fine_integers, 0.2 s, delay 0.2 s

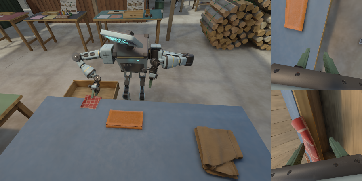R 477 -364 784, 90 -1 -44, -44 1 -90, 72. L 449 201 962, 43 -15 -89, -90 0 -43, 39. Base. Camera 1259 178 1736, -69 -9 -72, -9 99 -4
47742,-36351,78442,-15246,15472,-9597,7177,44900,20125,96174,-19873,20685,-6160,3948,0,0,0

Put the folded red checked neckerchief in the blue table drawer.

47968,-36392,78771,-15166,15385,-9628,7177,44883,20119,96185,-19870,20685,-6164,3948,-4,-25,-1
